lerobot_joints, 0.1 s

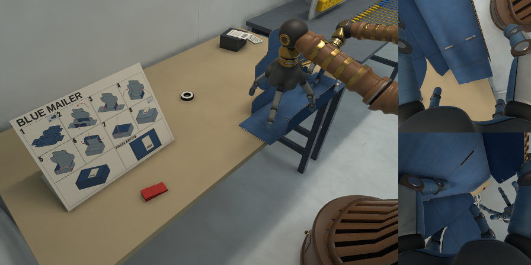R joints 39 12 -36 67 64 -88 -103, 583 -103 62, -1 84 -54, 1 54 84, 66, tips 0 -56 177, 120 0 173, 0 30 179, -76 0 178. L joints 17 -1 -17 106 12 -100 23, 546 180 122, 8 -22 -97, -94 -35 0, 195, tips 0 110 179, 143 0 160, 0 -110 179, -146 0 158. Torso joints 579. Base. Camera 129 984 748, 54 -51 -68, -69 -72 -1
{"right_j1.pos": 38.6, "right_j2.pos": 12.1, "right_j3.pos": -35.7, "right_j4.pos": 67.3, "right_j5.pos": 64.2, "right_j6.pos": -88.0, "right_j7.pos": -102.9, "right_grip.pos": 34, "right_thumb_x.pos": 0.0, "right_thumb_y.pos": -55.7, "right_thumb_z.pos": 177.1, "right_index_x.pos": 120.4, "right_index_y.pos": -0.2, "right_index_z.pos": 173.2, "right_middle_x.pos": 0.0, "right_middle_y.pos": 30.0, "right_middle_z.pos": 178.7, "right_ring_x.pos": -76.0, "right_ring_y.pos": -0.2, "right_ring_z.pos": 178.4, "left_j1.pos": 17.4, "left_j2.pos": -1.3, "left_j3.pos": -17.1, "left_j4.pos": 106.4, "left_j5.pos": 12.3, "left_j6.pos": -100.1, "left_j7.pos": 23.0, "left_grip.pos": 100, "left_thumb_x.pos": 0.0, "left_thumb_y.pos": 110.3, "left_thumb_z.pos": 178.7, "left_index_x.pos": 143.1, "left_index_y.pos": -0.1, "left_index_z.pos": 160.3, "left_middle_x.pos": -0.1, "left_middle_y.pos": -109.9, "left_middle_z.pos": 178.9, "left_ring_x.pos": -145.6, "left_ring_y.pos": -0.3, "left_ring_z.pos": 157.6, "t1.pos": 578.7, "forward.pos": 0.0, "left.pos": 0.0, "turn_left.pos": 0.0}

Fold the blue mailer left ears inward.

{"right_j1.pos": 38.3, "right_j2.pos": 12.3, "right_j3.pos": -35.6, "right_j4.pos": 65.7, "right_j5.pos": 64.8, "right_j6.pos": -87.6, "right_j7.pos": -104.1, "right_grip.pos": 48, "right_thumb_x.pos": 0.0, "right_thumb_y.pos": -84.1, "right_thumb_z.pos": 179.1, "right_index_x.pos": 117.1, "right_index_y.pos": -1.4, "right_index_z.pos": 174.9, "right_middle_x.pos": 0.0, "right_middle_y.pos": 29.8, "right_middle_z.pos": 178.7, "right_ring_x.pos": -67.6, "right_ring_y.pos": 0.2, "right_ring_z.pos": 178.2, "left_j1.pos": 17.3, "left_j2.pos": 1.1, "left_j3.pos": -16.8, "left_j4.pos": 97.9, "left_j5.pos": 14.2, "left_j6.pos": -95.9, "left_j7.pos": 18.6, "left_grip.pos": 100, "left_thumb_x.pos": 0.0, "left_thumb_y.pos": 110.8, "left_thumb_z.pos": 178.9, "left_index_x.pos": 146.4, "left_index_y.pos": 0.0, "left_index_z.pos": 157.1, "left_middle_x.pos": 0.3, "left_middle_y.pos": -109.4, "left_middle_z.pos": 178.6, "left_ring_x.pos": -145.8, "left_ring_y.pos": -0.4, "left_ring_z.pos": 157.5, "t1.pos": 577.9, "forward.pos": -0.1, "left.pos": 0.1, "turn_left.pos": 0.0}
